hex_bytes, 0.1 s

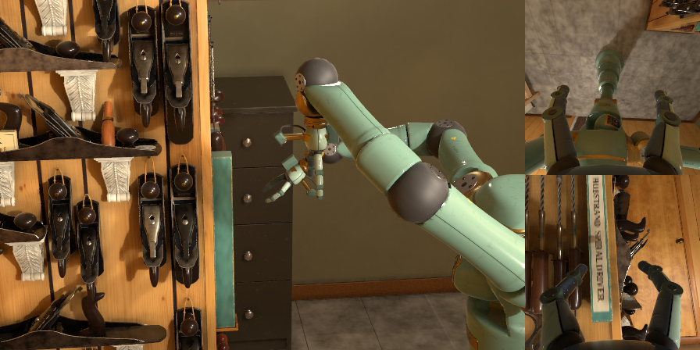R 7 751 1798, -81 58 -10, 11 -1 -99, 52, tips 0 -32 96, 0 31 97. L 83 531 1323, 0 100 0, -10 0 100, 83, tips 0 50 96, 0 -49 97. Camera 949, 0 36 93, 100 0 0

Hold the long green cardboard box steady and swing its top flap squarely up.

83C7A887680B7A07FF5E7800800800800800800800800800800800800000800800800800800800
